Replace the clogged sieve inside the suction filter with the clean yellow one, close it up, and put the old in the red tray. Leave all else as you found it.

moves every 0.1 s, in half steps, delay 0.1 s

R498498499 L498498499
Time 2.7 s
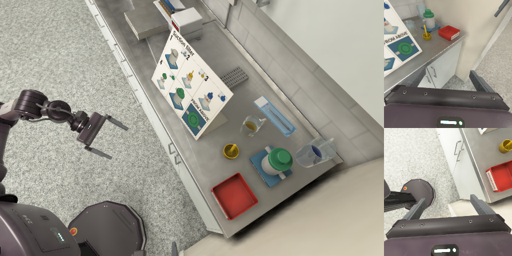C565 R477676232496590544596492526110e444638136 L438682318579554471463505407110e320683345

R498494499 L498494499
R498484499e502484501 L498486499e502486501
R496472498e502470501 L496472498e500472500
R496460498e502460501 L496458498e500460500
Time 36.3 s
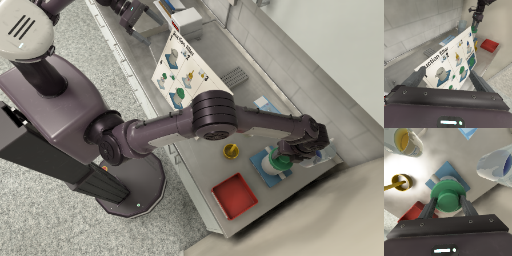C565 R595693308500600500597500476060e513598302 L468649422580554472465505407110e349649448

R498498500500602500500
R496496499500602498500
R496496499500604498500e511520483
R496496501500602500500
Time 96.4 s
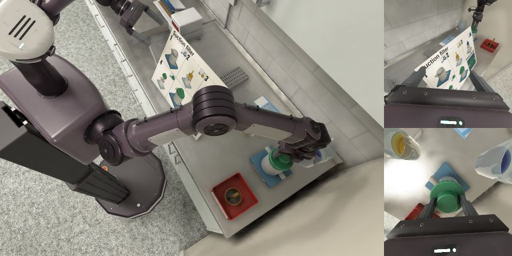C565 R595693309500600500599500490060e513598305 L469649422580554472465505407110e350649448

R496498499500460500500
hold
hold
hold
hold
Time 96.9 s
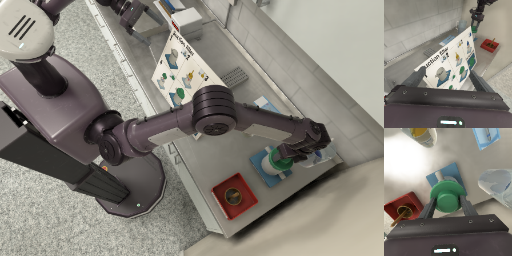C565 R595693309500600500598500518060e513598305 L469649422580554472465505407110e350649448

hold
R496496501e503502493
hold
hold
hold
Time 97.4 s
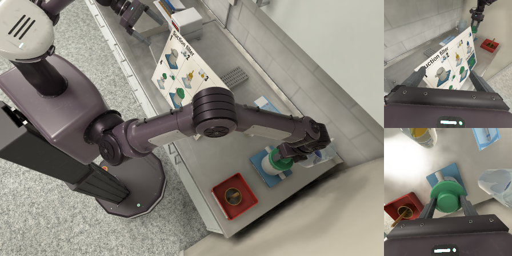C565 R595693309500600500599500517060e513598304 L469649422580554472465505407110e349649448

R496496501500500500460
R496496501500500500460
R496496499500500498460
hold
R498498498500500500460
R496498501500500500490
R496498501500508500490
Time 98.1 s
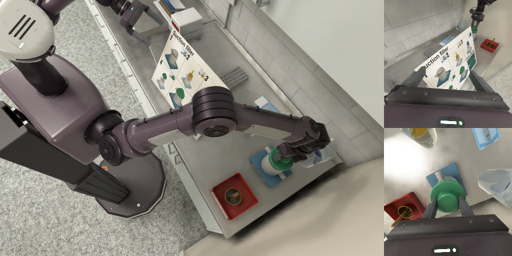C565 R595693309500600500599500517049e513597304 L469649422580554472465504407110e349649448

R496498501500546500490
R498498500500588500500
R498498498500606500500
R498498498500610500500
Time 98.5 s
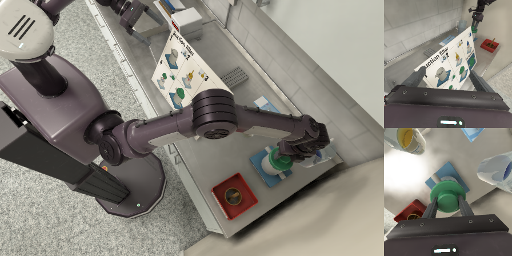C565 R595693309500600500599500483049e513598303 L468649422580554472465505407110e349649448

R496498501500610500500
R496498501500610500500
R496498501500608500500
R498498500500610500500
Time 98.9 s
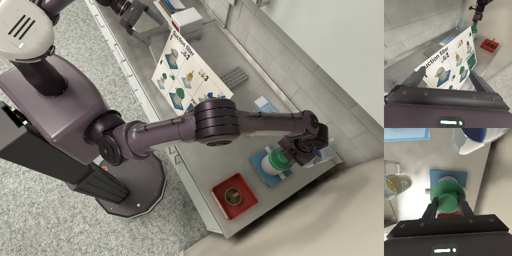C565 R595693309500600500553500415049e514599299 L469649422580554472465505407110e349649448

R498498500500610500500
R498498500500610498500
R498498500500610498500
R498498500500610498500
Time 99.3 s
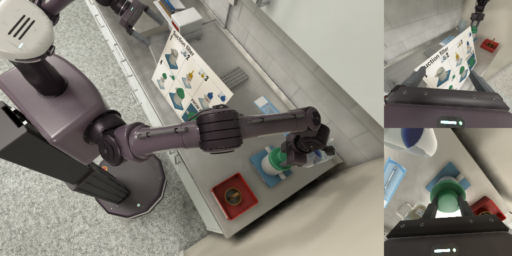C565 R595693309500600500473500404049e516603295 L468649422580554472465505407110e349649448

R498498500500608498500
R498498500500608500500
R498498500500610500500
R498498500500610498500
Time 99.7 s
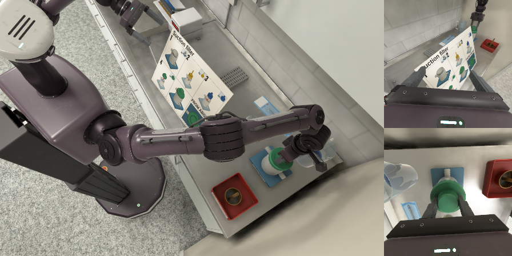C565 R595693309500600500411500455049e518607293 L468649422580554472465505407110e349649448

R498498500500610498500
R498498498500610500500e507516505
R498498500500610500500
R498498500500610500500e502506508
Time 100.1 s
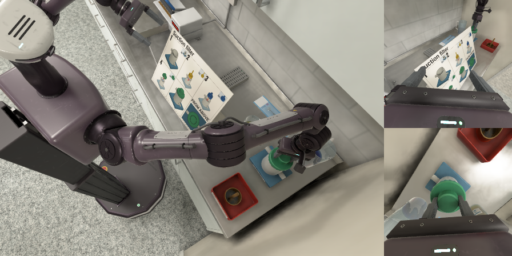C565 R595693309500600500407500537049e520611292 L469649422580554472465505407110e349649448

R498498500500608500500e498496511
R498498500500608500500
R498498500500610500500e501504506
R498498498500602500500
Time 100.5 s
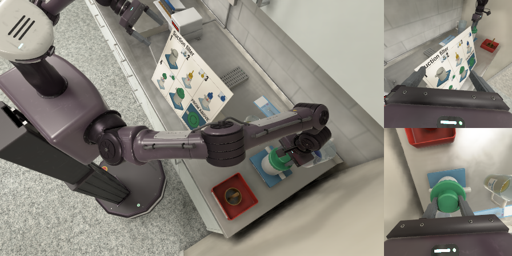C565 R595693309500600500465500594049e520612292 L468649422580554472465505407110e350649448

R498498498500562500500
R498498498500522500500
hold
hold
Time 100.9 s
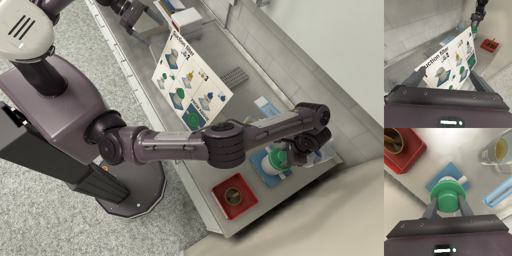C565 R595693309500600500513500599049e521613291 L468649422580554472465504407110e350649448

R498498500500500500511
hold
hold
R496498499
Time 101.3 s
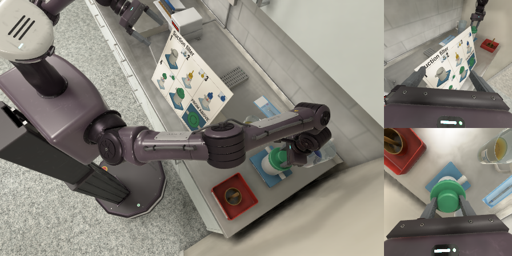C565 R595693309500600500514500599059e521613291 L468649422580554472465505407110e350649448

R494496499500490500500
R494496499500452498500
R496496499500412498500
R496498499500394500500e492478518
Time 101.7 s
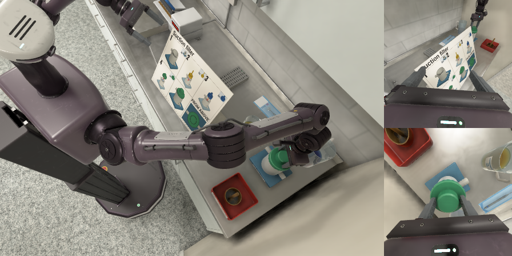C565 R595693309500600500489500599060e520612291 L469649422580554472465505407110e349649448

R496498501500390500500
R496498501500390500500
R496498499500390500500
R498496498500390498500
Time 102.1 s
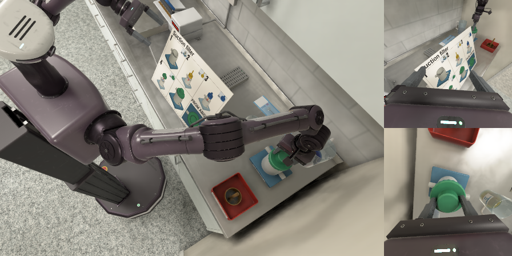C565 R595693309500600500419500559060e518607293 L469649422580554472465504407110e350650448

R496496501500390498500
R496498499500390500500
R496498499500392500500
R496498501500392500500
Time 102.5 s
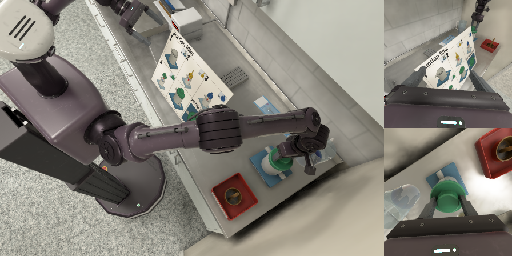C565 R595693309500600500402500479060e516603296 L468649422580554472465505407110e350650448

R498496500500390498500
R498496498500390498500
R496496499500392500500
R496498499500392500500
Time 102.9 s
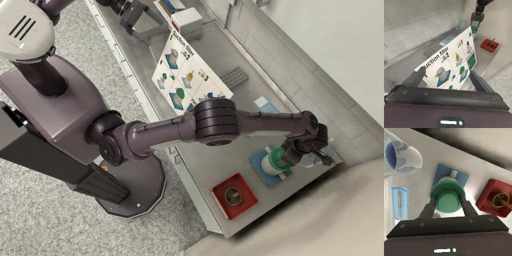C565 R595693309500600499450500413060e514599299 L469649422580554472465505407110e350650448

R498498500502390500500
R498498500502390500500
R496498499500392500500
R496498499500392500500e503504514
